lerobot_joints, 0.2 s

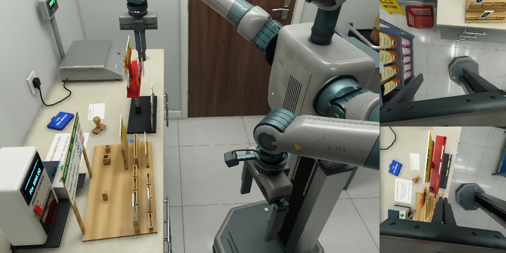R joints 125 54 -108 106 -69 96 -30, 547 -341 370, 0 -2 -100, -98 19 0, 3. L joints -18 122 23 138 112 -70 55, 385 353 285, 0 0 -100, 0 -100 0, 128. Torso joints 821. Base. Camera 674 746 937, -22 -73 -64, -96 27 1
{"right_j1.pos": 125.4, "right_j2.pos": 54.1, "right_j3.pos": -108.5, "right_j4.pos": 105.7, "right_j5.pos": -68.7, "right_j6.pos": 96.0, "right_j7.pos": -29.8, "right_grip.pos": 2, "left_j1.pos": -18.3, "left_j2.pos": 121.5, "left_j3.pos": 23.1, "left_j4.pos": 137.6, "left_j5.pos": 112.3, "left_j6.pos": -69.5, "left_j7.pos": 55.0, "left_grip.pos": 100, "t1.pos": 821.2, "forward.pos": 0.0, "left.pos": 0.0, "turn_left.pos": 0.0}

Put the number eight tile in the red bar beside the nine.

{"right_j1.pos": 129.1, "right_j2.pos": 59.6, "right_j3.pos": -109.5, "right_j4.pos": 101.4, "right_j5.pos": -69.9, "right_j6.pos": 101.7, "right_j7.pos": -38.3, "right_grip.pos": 0, "left_j1.pos": -18.4, "left_j2.pos": 121.6, "left_j3.pos": 23.1, "left_j4.pos": 137.6, "left_j5.pos": 112.3, "left_j6.pos": -69.5, "left_j7.pos": 55.1, "left_grip.pos": 100, "t1.pos": 821.1, "forward.pos": 0.0, "left.pos": 0.1, "turn_left.pos": 0.0}
